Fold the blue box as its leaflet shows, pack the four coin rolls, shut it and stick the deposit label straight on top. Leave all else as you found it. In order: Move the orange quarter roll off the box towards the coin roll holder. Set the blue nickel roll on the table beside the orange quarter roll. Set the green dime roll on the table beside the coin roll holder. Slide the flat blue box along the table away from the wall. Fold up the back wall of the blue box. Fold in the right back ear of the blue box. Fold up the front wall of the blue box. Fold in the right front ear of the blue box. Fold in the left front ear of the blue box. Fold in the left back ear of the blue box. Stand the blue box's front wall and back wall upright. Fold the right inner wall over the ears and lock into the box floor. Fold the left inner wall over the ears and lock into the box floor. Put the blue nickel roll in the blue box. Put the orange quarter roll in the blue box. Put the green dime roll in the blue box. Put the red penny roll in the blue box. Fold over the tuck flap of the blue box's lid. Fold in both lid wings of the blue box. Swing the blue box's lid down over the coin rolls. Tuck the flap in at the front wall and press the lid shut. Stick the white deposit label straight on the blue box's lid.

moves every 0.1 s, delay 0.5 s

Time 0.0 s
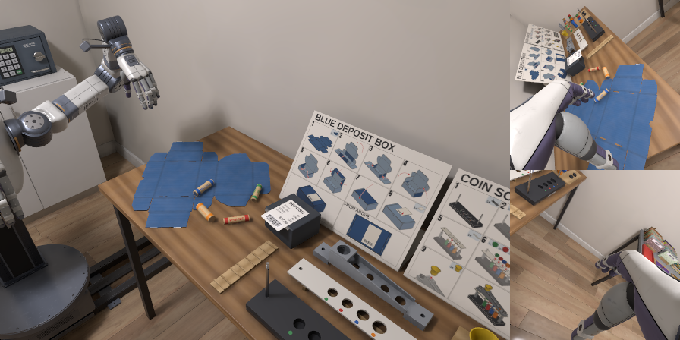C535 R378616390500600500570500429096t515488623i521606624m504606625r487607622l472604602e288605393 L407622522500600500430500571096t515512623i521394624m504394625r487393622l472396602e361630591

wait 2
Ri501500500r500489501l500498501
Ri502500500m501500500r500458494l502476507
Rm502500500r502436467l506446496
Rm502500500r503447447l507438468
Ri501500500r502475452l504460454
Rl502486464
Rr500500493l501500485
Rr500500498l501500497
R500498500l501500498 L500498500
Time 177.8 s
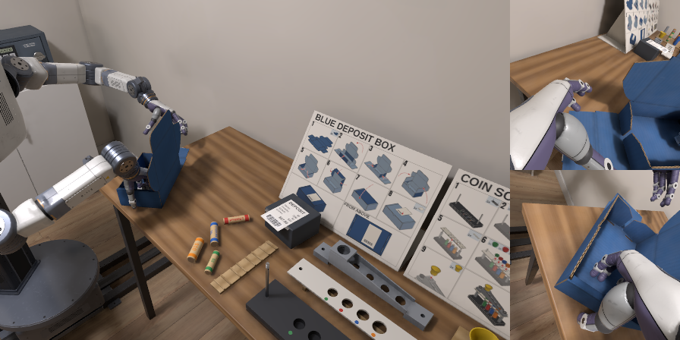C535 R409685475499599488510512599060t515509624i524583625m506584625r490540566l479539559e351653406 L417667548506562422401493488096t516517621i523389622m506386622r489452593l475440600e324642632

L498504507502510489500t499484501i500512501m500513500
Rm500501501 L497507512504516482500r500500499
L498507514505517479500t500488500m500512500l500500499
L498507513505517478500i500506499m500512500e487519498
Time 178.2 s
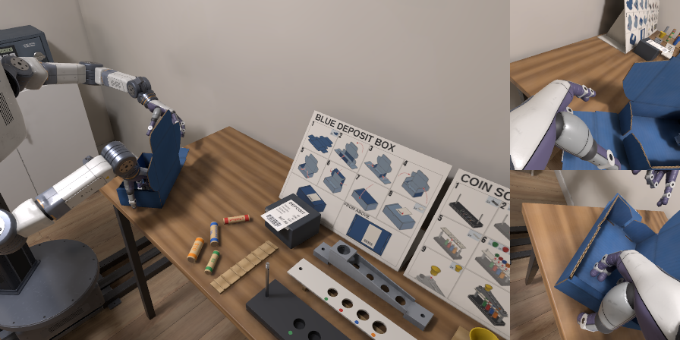C535 R409685475499599488510512599060t515509624i524584625m506584625r490540566l479539559e351653406 L417667548506562422401493487096t516512623i524395625m507393625r490460568l479462563e324642632

L498507514505518477500t500493500i500509499m500511500e486536490
L496509515505519477500i500509500m500505500e487542485
Ri501503501 L496508515505519476500t500496500i500504500m500503500e492536484
L496508514505520475500t500497500m500502500
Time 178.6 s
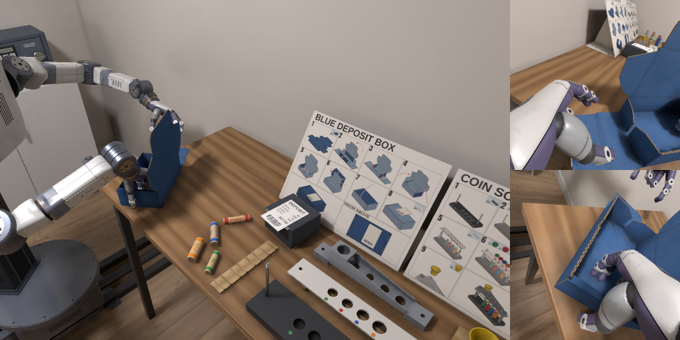C535 R409685475499599488510512599061t515509624i523584625m506584625r490540566l479539559e351653406 L416669553506565425402518508072t515495624i524408626m506409625r490460566l479461560e320642634

L497508514505520476500t500493500i500502500m500505499r500500498l500500498
L497509514505519476500t500498500i500501500m500501500r500500499l500500499
L497509515505519476500t500501500m500499500r500500501
Ri501503500 L496509515505519476500r500500501l500500501
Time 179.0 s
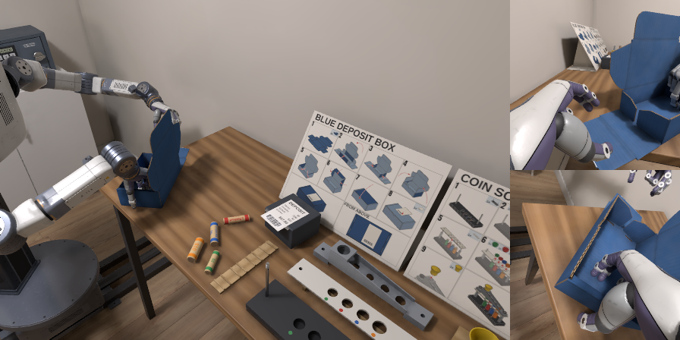C535 R409685475499599488510512599061t515509624i523585625m506584625r490540566l479539559e351653406 L415672558508568427415543532058t515490624i524417626m506416625r490460566l479461560e315656629

L495510514504516477500
Ri501503499 L494515512502511479500
Rm500502500 L491522509497502482500e488515492
L488529507492494485500
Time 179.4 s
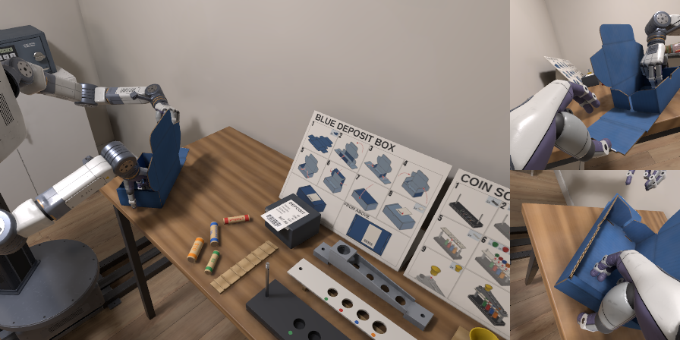C535 R409685475499599488510512599061t515509624i523584626m506584626r490540566l479539559e351653406 L413675564512570429446564554053t515486624i524418626m506419625r490460565l478461559e317665622

L485536504486487489500
L484540501483482491500
L488545498482483492500
L493544494484487491500
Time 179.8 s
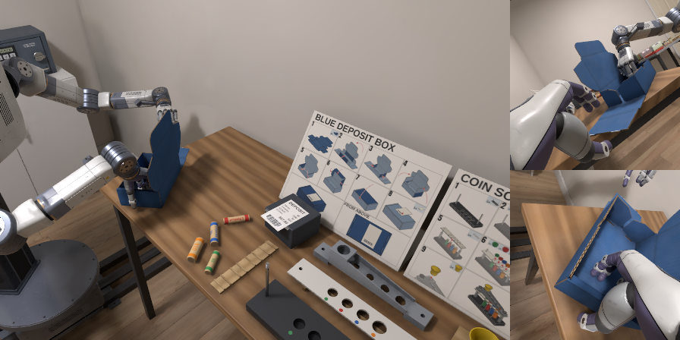C535 R409685475499599488510512599061t515509624i524585625m507584625r490540566l479539559e351653406 L411681569522566428476575562056t515488624i524418626m506418625r490460566l478461560e317670617

L501535486488493493500e502520465
Ri501502501 L506523480492497495500e509512475
Ri501501501 L511510476e511507482
L512504474e509505485
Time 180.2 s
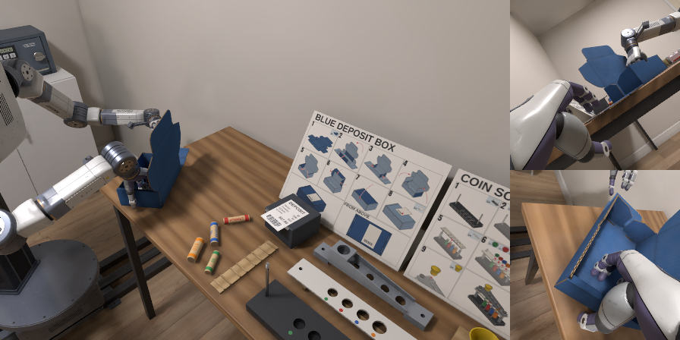C535 R409685475499599488510512599061t515509624i524585625m506584625r490540566l479539559e351653406 L405698570549542423478591535056t515488624i524418626m506418625r490460566l478461560e302684606

L509500481e505502492
Ri500501500
hold
hold
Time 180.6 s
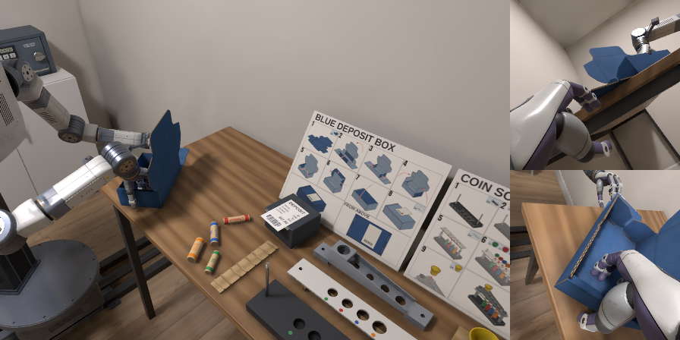C535 R409685475499599488510512599061t515509624i524585625m507585625r490540566l479539559e351653406 L408706561555530422483595525056t515488624i524418626m506418625r490460566l478461560e304691594

L501484501505503503500
L501466501511507507500
L502456499514510508500
L502459497515511508500e510472541
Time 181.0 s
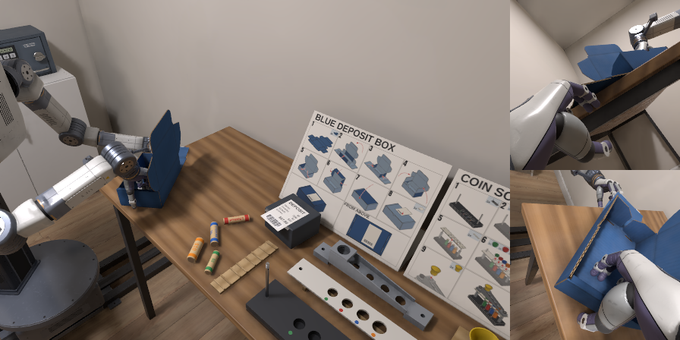C535 R409685475499599488510512599061t515509624i524585625m506584625r490540566l479539559e351653406 L409705558555531422483595526056t515488624i524418626m506418625r490460566l478461560e306691592

Ri500501500 L504460494515512508500e520467539
L505461491516513507500e527464534
L506464488516515506500
Rm500501501 L507466484515516505500
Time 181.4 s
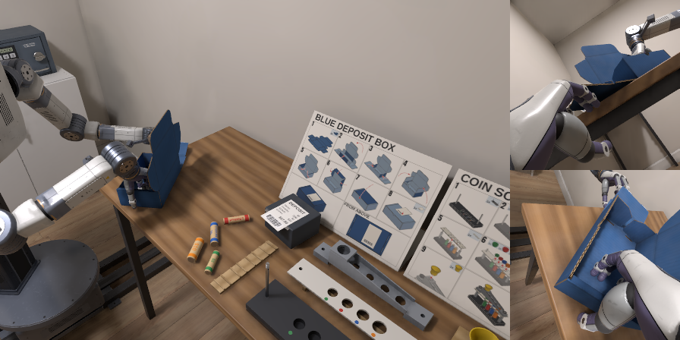C535 R409685475499599488510512599061t515509624i524585625m506584625r490540566l479539559e351653406 L409695558546544423478590538056t515488624i524418626m506418625r490460566l478461560e305687601

Ri500500501 L507470478512518504500
L508475471508520502500
L509481466504521501500
L509487462502520501500m500498500
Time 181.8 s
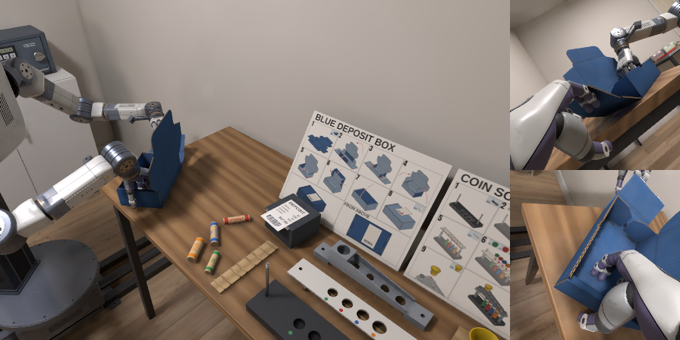C535 R409685475499599488510512599061t515509624i524585625m506584625r490540566l479539559e351653406 L410678554523567429481574564055t515488624i524418626m506418625r490460566l478461560e316673615

Rm500502500 L506493460501516500500
Ri501501500 L504496459502512500500
L501502459506506499500e519495481
Ri501501499 L500506461511502499500m500501500e514493488
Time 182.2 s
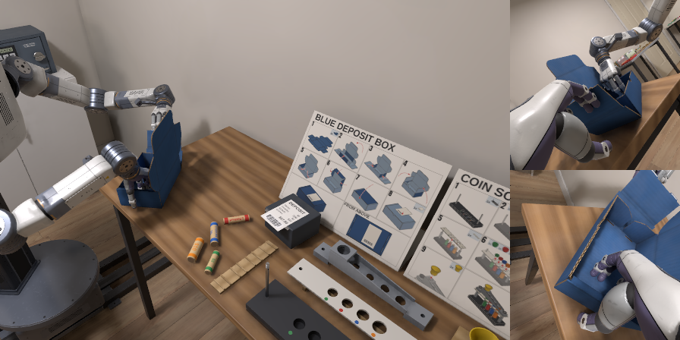C535 R409685476499599488510512599060t515509624i524584626m506584626r490540566l479539559e351653406 L412669542502574433498567574055t515488624i524418626m506418625r490460566l478461560e335665611

L499511468517500498500
L499513476520499497500i500497500
Ri500501500 L500509487515499498500i500499500
Lm500499501
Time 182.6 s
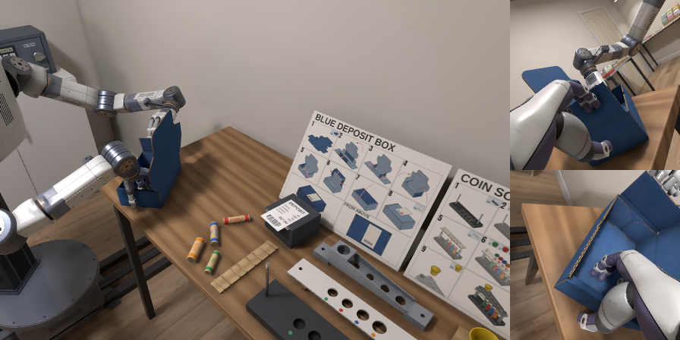C535 R409685476499599488510512599061t515509624i524584626m506584625r490540566l479539559e351653406 L413668528493577436509564576055t515488624i524420625m506417625r490460566l478461560e347662600

hold
L501502500m500499501
Lt500498500
L500503499504500500500t500496500i500501500m500501500
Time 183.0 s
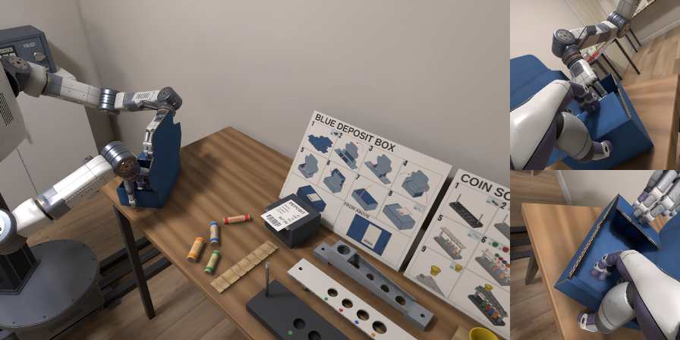C535 R409685475499599488510512599061t515509624i524585625m506585625r490540566l479539559e351653406 L413672519496590457510544589057t515490624i524417626m506418625r490460566l478461560e352658598

Ri500500501 L500505498511500499500t500491500i500504500m500504499r500500498l501500499
L500507497517500498500r500500497l501500497
L500508497519500498500m500505499
L500508497519500498500t501493500i500503500m500505500r500500497
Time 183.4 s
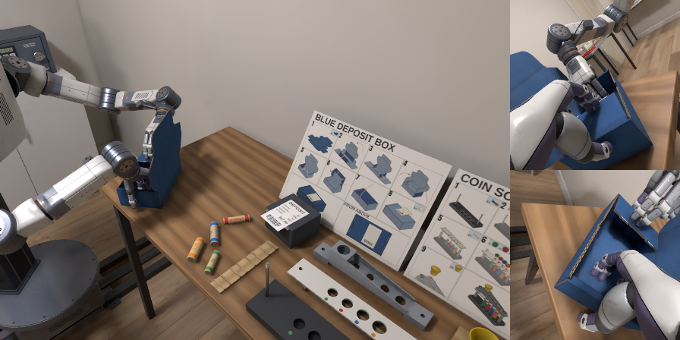C535 R409685476499599488510512599061t515509624i524584625m506585625r490540566l479539559e351653406 L413672519495590457510543590057t515490624i524417626m506418626r490460566l478461560e352658597

L500508497518499498500t501492499i500503499m500505499r500499498l500499498
Rm501501501 L500507498518499498500t501491499i500504499m500506499r500499498
L501507498518500498500t501490498i500504499m500506499r500499498l500500498
L501507499516500498500t501491499m500506500r500500497l500500498
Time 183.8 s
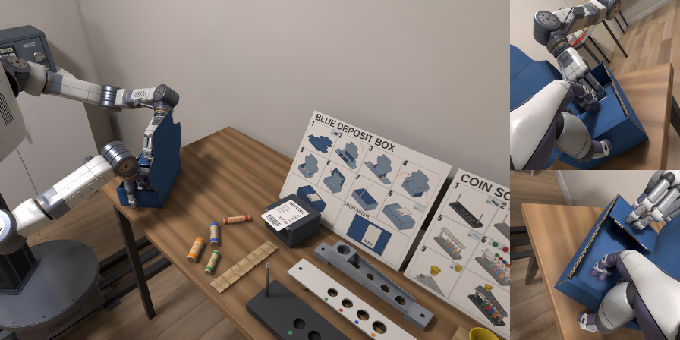C535 R409685475499599488510512599061t515509624i524584626m506585625r490540566l479539559e351653406 L413674519498597476511525596050t514485624i524421626m506420625r490460564l479461557e355654597

Ri501501500 L501507499514500498500t501495500m500505500r500499498
L501506501512500499500t501494500
L501505501510500499500t501492499i500503500m500505499
Ri500501500 L501505502507500500500t501494499i500502500
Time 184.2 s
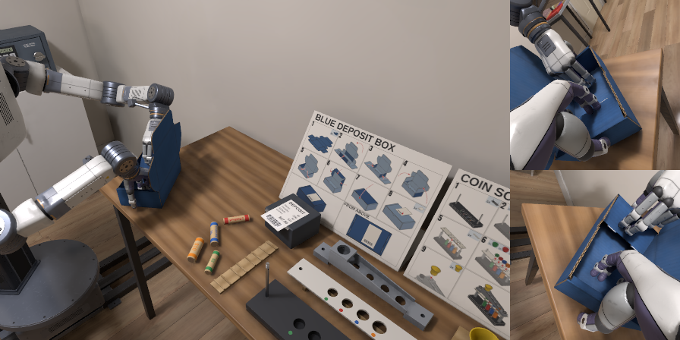C535 R409685476499599488510512599061t515509624i524584626m506584625r490540566l479539559e351653406 L412677519501600501511499599043t515482624i524425625m507423624r490459561l479460555e359648594

L501505503505500500500t500494499i500502500
L501504503t500494499i500502500m499505499
Rm500501500 L501503503t500496500m500504500
L501502504t500496500i500502500
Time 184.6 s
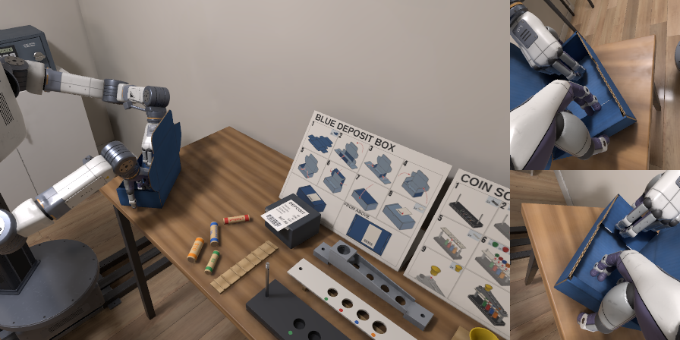C535 R409685475499599488510512599061t515509624i524584626m507584625r490540566l479539559e351653406 L413679520503598520510480597036t515478624i524427624m507426625r490458559l478460554e363645591

L502502504t500496500i500502500m500504500
L501501504501500500500t500498499
L501500503t500498499i500503500m500505499r500500501l500500501
L501500503501500500500t500498500m500505499
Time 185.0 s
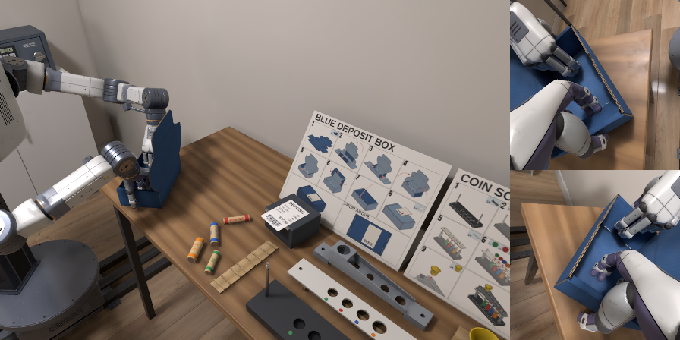C535 R409685475499599488510512599061t515509624i524584626m506585625r490540566l479539559e351653406 L413680521503597523510477597031t515475623i524429625m506428624r490458559l478460554e363645590

L502500502501500500500
hold
Lt500499500i499503500m500505499
Ri500499500 L501501501t500499500i499504500
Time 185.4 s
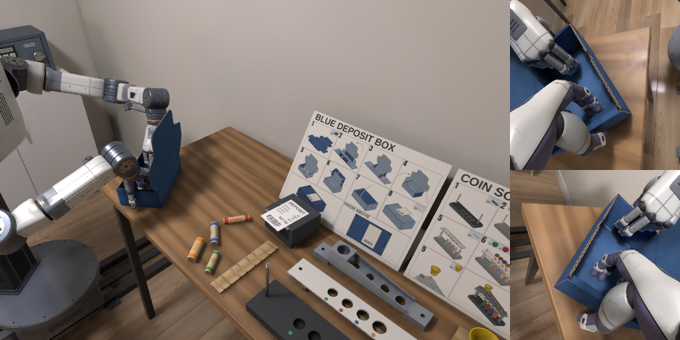C535 R409685475499599488510512599061t515509624i524585625m506585625r490540566l479539559e351653406 L413680523503597523510476597027t515471623i524430625m506429625r490458559l478460554e363644591

Rm500500501 Lt500499500
Lt500498500m499505499
R500504499t500505500i500490500m500491500 Li500504499m499505499r500500501
R500501499i500495500m500490500 L501500501l501500501
R500498499t500505500i500495500m500495500 Lm500505499r500501502
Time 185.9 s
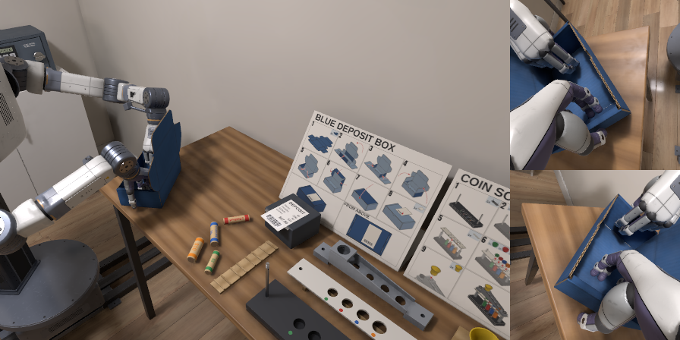C535 R409685475499599488510512599061t515509624i524585625m506585625r490540566l479539559e351653406 L413680523503597524510476596024t516470623i524431625m507430625r490459560l478460555e363644591

R500495499500500500500t500504500i500495500m500495500 L501499501t500495499m500505499
R499493499501500500500t500511500i500489500m500495500 Lt501493498i500503500
R499493497503500500500t500511500m500495500 L500499500t501491498m500505499
R499495495504500500500t500510500i500495500m500495500 L500499499t501490497i500504499m500506498r499499499
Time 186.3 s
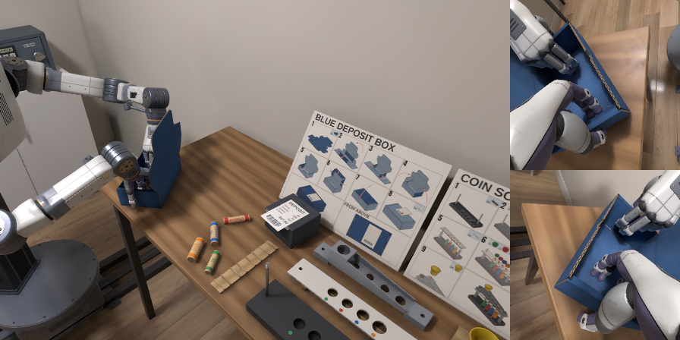C535 R409685476499599488510512599056t515511624i524580625m506582625r490540566l479539559e351653406 L413680523503597524511476596022t515469624i523432625m506432625r490459561l478460555e363644591

R500497493506500499500t500503500i500497500m500495500 Lt501489497i499505499m500507498
R500497492507501499500i500499500m500499500 Lt501489497i499506499m500509498
R500497491507501499500t500509498i499493499m500495499r500500498l500500499 Lt501488497m500509497r500500499l500500499
R499498492505501500500t501519495i499490498m500491497r500500497l500500497 Lt501488496i499507498m500510496
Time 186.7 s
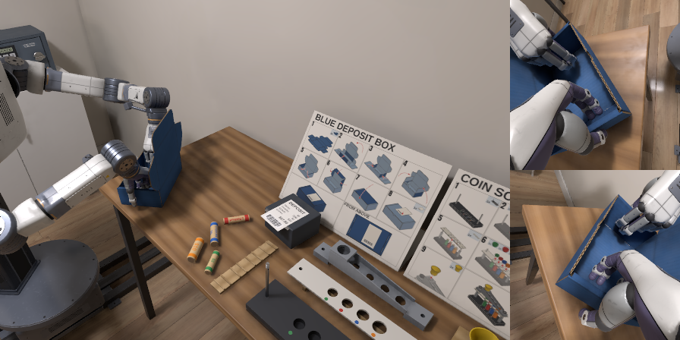C535 R408683475499599488510512599039t515519624i524572625m506574625r490540566l479539559e351653405 L413680523503597524510476596021t515470624i524434625m506433625r490459562l479460556e363644591

R499501495503500500500t502522493i499489497m500489496r500500497 Lt501486496m499511496r500500499
Rt500494502i501505501m500501501r500500502l500500501 Lt501485495i499507498
Rt499487503l500500502 Lt502482494i499508498m499511497r500499499l500500499
Rt499484504i501509502m500507503
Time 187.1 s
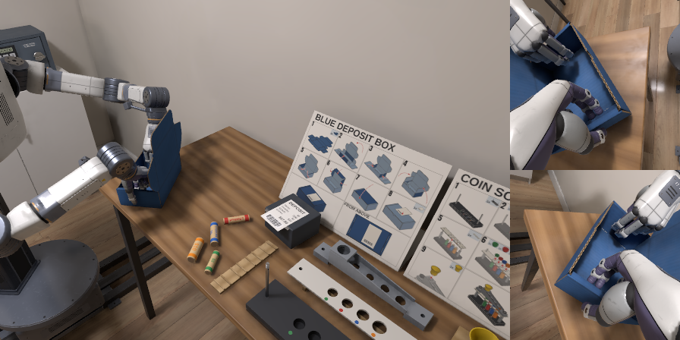C535 R408681473500600497510503599027t515526624i524567625m506569625r490541566l479539559e348654402 L413679523503597524511476597020t515468624i523434625m507433626r490459561l479460556e363644591

Rt499494501i500503500r500500503l500500501 Lt503480493i499508498m500512496r500499499
Rt500499500m500501500 L500500501497500500500t503479492i499509497r500500499
L500499501494500501500t503477491m499513495
Rt500502500i500499500 L500499501492500501500
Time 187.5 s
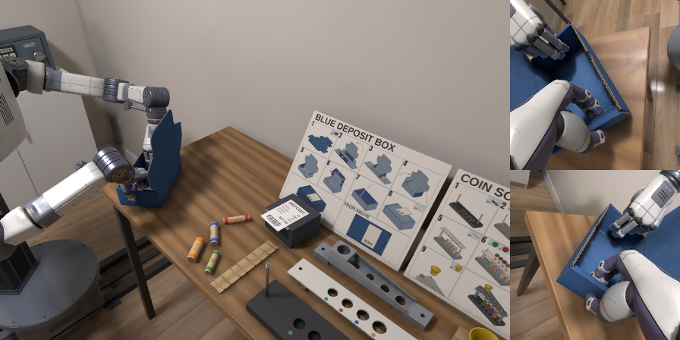C535 R408680472500600500510500600013t516535622i524563625m506563624r490540564l479539558e347654401 L413679523503597524510476597019t515469624i523436625m506434625r490459561l478460555e363644591

Rt500501500 L501499501491500501500t503476491i499510497m499513494r500500499l500499499e494504509
L501499500490500501500
R500502500500500501500 L501499500490500501500t503475490i499511497m500513494r500499498
L500500500494500501500
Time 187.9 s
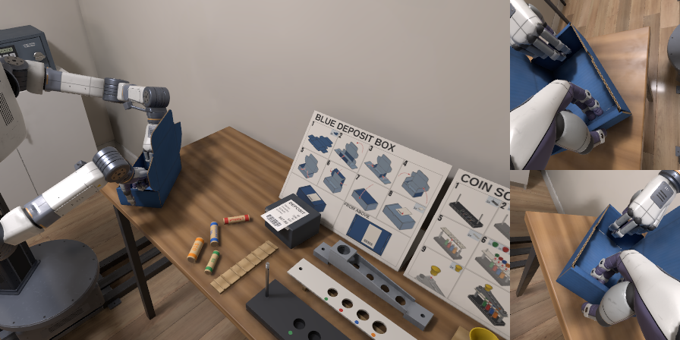C535 R408680472501600500510500600028t515525625i524568625m506567625r490540566l478539559e346654400 L413679523503598521511479597018t515468624i523436625m507435626r490458559l478460554e362645592

L500500500t503473488i498513495m499515494l501500499
Lt503473488i498514495
L500500499500500500500t503472488i498515495m499516494r500500499
Lt504471487
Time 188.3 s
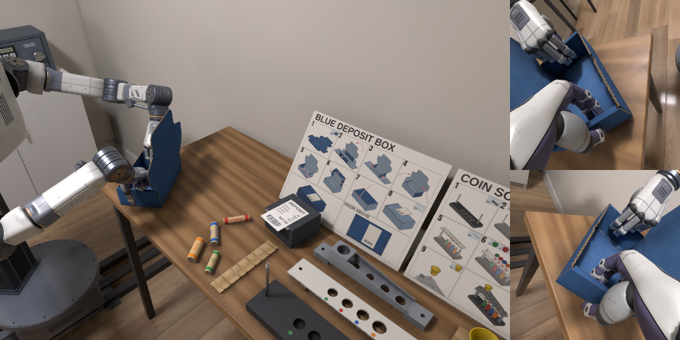C535 R408680472501600500510500599026t515526625i524567625m506567625r490540566l478539559e347654400 L413679523501600506511494599015t516466623i524437625m506437625r490458558l478459553e359647595

Lt504471486l500499499
L501500500t504471486i497513495m499514493
Rr500501501
Rt500505500i500495500m500495500r500501500 Lt503477489i498512496m499513494r500499499
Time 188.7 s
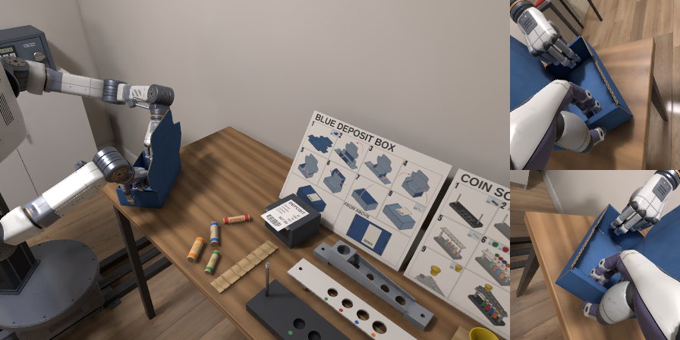C535 R408680472500600500510500599026t515526625i524567625m506567625r490540566l478539559e347654400 L413679523501600504511496599011t515465623i524439624m506438624r490457557l479459552e359648596

R500502500 L500505498498500500500t502482492i499509497m500510495
R500502499t500505500i500495500m500495500r500499500 L500510496497500500500t502486495i499507498m500509497
R500502498t500500499i500495500m500495500r500499500 L500513497497500500500t501488496i499506498m500507497
R500502498t500500499i500495500m500495500 L500514497t501490497i499504499m500505498
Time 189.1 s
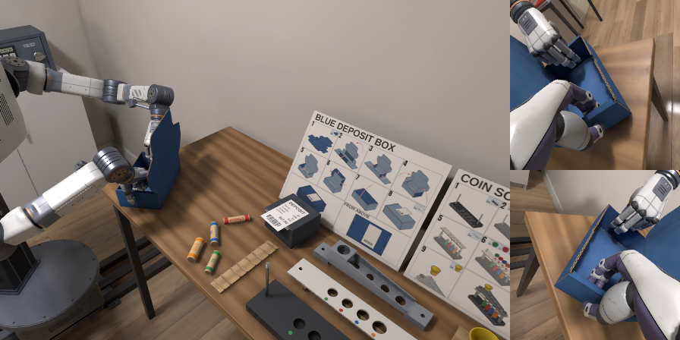C535 R408680472500600500510500599026t515526624i524567625m506567625r490540566l478539559e347654400 L413679523501600504511496599004t515460622i523441624m506441624r490457557l478458551e359648596

R501503497i500495500m500495500 L500517498500500501500t501490497i500502500m500503499
R501503497i500495500m500495500 L500517499t501490497i500501500m500502500
R501503497t500499501i500495500m500495500 L500517499t501490497i500502499m500503499
R502503497500501501500i500494500m500495500 Lt501491497
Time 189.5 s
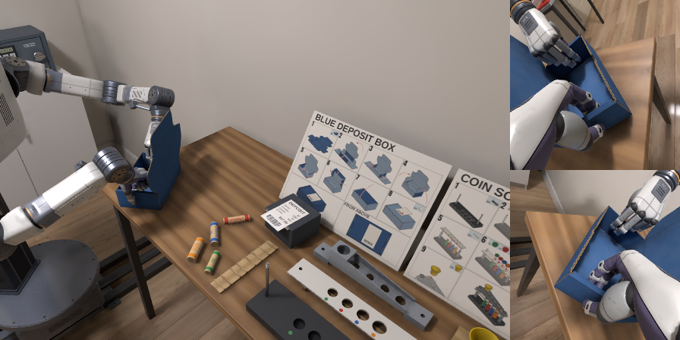C535 R408680471500600500510500600017t515529624i524560625m506561625r490540566l478539559e346654400 L413681522501600500511500599005t515462623i523443624m506443624r490457556l478458551e358649596

Rt500500501i499497500m500499500 Lm500502499
Rt501506499i499497499m500498499r500500499 Li500501500
Rt501510497i498496497m500497497r500500497l501500497
Rt501511496i499495497m500495497 Lt501491497
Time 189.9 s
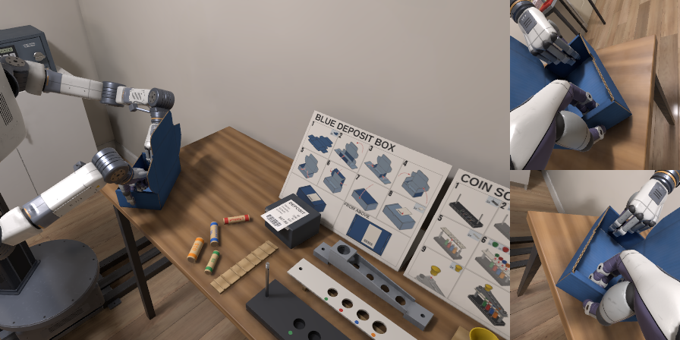C535 R407680471500600500510500600012t515529624i524556626m506555626r490540566l478539559e346654400 L413682522502600499511500599006t515464624i523443624m506444624r490456554l478458551e358650596

R502503498t501508497r500500497
R502500499t501513496i498491497m499491497r500500497l501501498 L500510500500500502500t501487496i499502499m500503499
R502497500t501514496i498490497l501501498 L500502500500500500500t501485495i499503499
R507495501500499500500m499491496r500500497l500500498 L504498499m499504499
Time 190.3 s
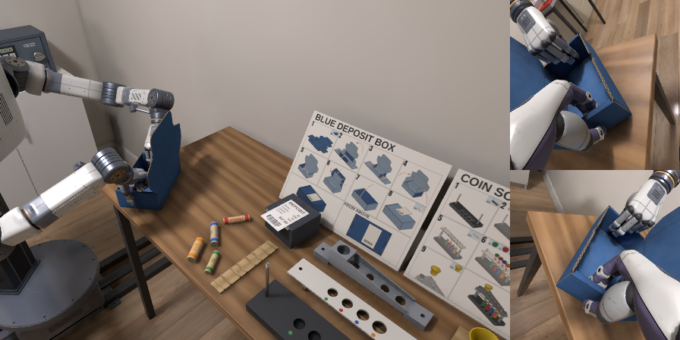C535 R408681471500600500510500599007t515532624i524554626m506554625r490540564l478539559e346655400 L413682521503600499511500599006t516465624i523444624m506444623r490457554l478458551e358650596

R515494502t502515496r500501497l500500498 L513496500500499500500i500504498m499505498
R527495503500499500500t502516495i498493497l500500498 L525495501i500506498m499506497
R540497503500498500500t502517495m499494497r500501498l500501498 L537496502500498500500
R548499503500498500500 L544498502i499505499
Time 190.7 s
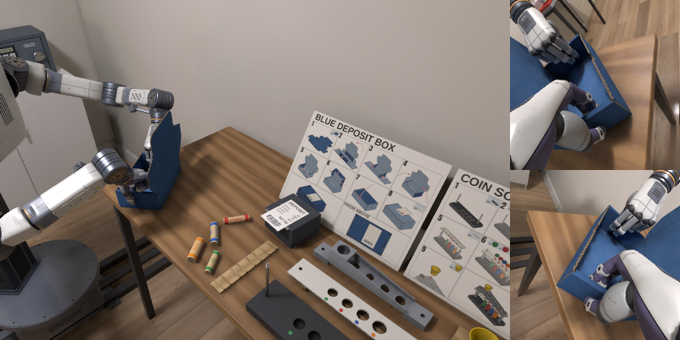C535 R408681470500600500511500599005t515533623i524553625m507553625r490540561l479540555e346654400 L413682521504600499512500599005t516464623i523444624m507444623r490456555l478458551e357651596

R550500503500498500500r500501498l500501498 L546499502500498500500
R546500503500498499500 L542500502500498500500
R541502503500498499500 L537502501500498499500
R530504503m499493496r499502499 L527504501
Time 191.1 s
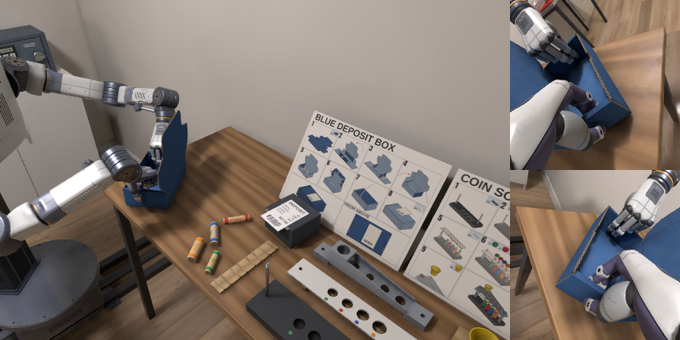C535 R418679471499600500509500600005t515532624i524552625m507552625r490541558l479540553e353651406 L422680522504600499510500599005t516464623i524444624m506444624r490457556l478458551e361648591

R519505502500499499500 L517505500501499499500
R509504502 L508504500
hold
R501501501 L501502499500500500500
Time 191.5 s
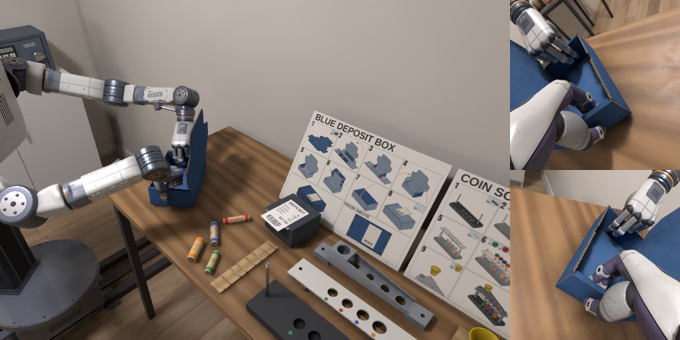C535 R437679472499600500506500600005t515532624i524552625m506552625r490542556l478541551e364642422 L440681523503600499507501600005t516464623i523444624m506444624r490457556l478458551e369640577

R501501501 L501502499
hold
hold
Rt501512496i498495498m500495497 Lt501489497i499504499m500504499
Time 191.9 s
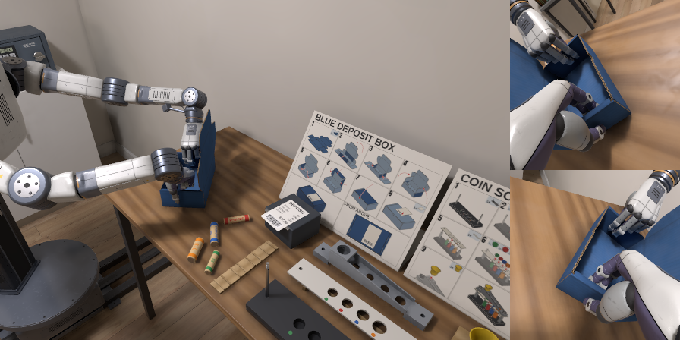C535 R442681473499600500505500600005t515532624i524552625m506552625r490543556l478541551e367639429 L444682523503600500507500600005t516464623i523444624m506444623r490456555l478458551e371637571

Rt500504499i499498499m500498499 Lt500496499i500501499m500501499
Rt500499500i500501500m500501500 Lt500501500i500499500m500499500
Rt500497500i501503500m500503500 Lt500503500i500497500m500497500
Rt500496500i501505500m500505500 Lt500504499i500495500m500495500
Rt500493500i500512500m500512500r500498504l500500503 Lt500503500
Rl500499503
Rt500499500r500498507l501498506
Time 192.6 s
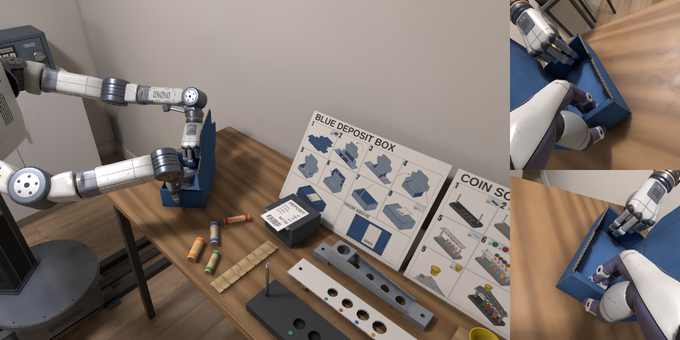C535 R442681473500600500505500600006t515531624i524552625m506552625r490543556l478541551e366639429 L444682523503600500507500600006t516465624i523444624m506444624r490457555l478458551e371637571

Rt500504500r500500504l500499504
Rr500500503l500500503
Rr500500502l500500502
R500499500r500500502
